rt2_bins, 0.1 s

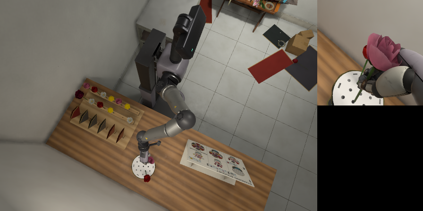R 163 -565 246, 35 -4 -94, 15 -98 10, 0, tips 12 35 104, 17 42 105, 4 45 105, -11 39 102. Base. Camera 176 -488 1427, -10 21 -97, 90 44 1

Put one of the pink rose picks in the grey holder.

0 134 121 124 124 129 118 255 128 128 128 128 128 128 128 128 128 128 128 128 128 128 128
